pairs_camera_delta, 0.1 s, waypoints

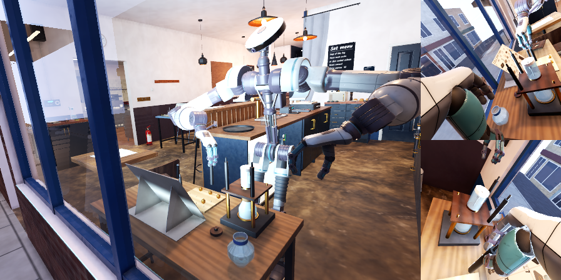R 4 115 1148, 7 98 17, 31 14 -94, 6, tips 22 45 152, 33 71 154, 8 71 154. L 332 104 756, -20 94 27, 96 24 -14, 68, tips 21 -14 153, 34 -102 155, 9 -102 154. Base. Camera 1338, -6 -97 -22

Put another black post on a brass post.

R: position x=+22 y=-14 z=-12 rotation rx=+0.3 ry=+2.9 rz=+0.4 grip=-6 thumb thumb_x=+1 thumb_y=+14 thumb_z=-5 index index_x=-1 index_y=-7 index_z=-2 middle middle_x=+0 middle_y=-7 middle_z=-3 | L: position x=+0 y=+1 z=+0 rotation rx=+0.1 ry=+0.1 rz=-0.2 grip=+1 thumb thumb_x=+0 thumb_y=+0 thumb_z=+0 index index_x=+0 index_y=+0 index_z=+0 | base forward=-1 left=+1 turn_left=+0.0
